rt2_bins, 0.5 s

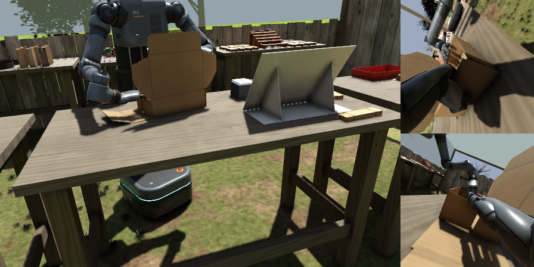R 451 -286 871, -14 49 -86, 22 86 46, 27, tips 58 103 74, 33 140 100, 6 153 102, -22 144 97. L 502 -4 886, 40 -14 -90, 17 98 -7, 8, tips 16 -37 121, 25 -61 123, 6 -61 123, -14 -61 121. Base. Camera 1544 -858 1249, -70 59 -39, 66 75 -4

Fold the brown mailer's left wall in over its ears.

0 128 128 128 128 128 128 182 128 128 128 128 128 128 128 128 128 128 128 128 126 125 134 127 126 126 255 128 126 129 128 129 128 128 129 128 128 128 128 128 128 128
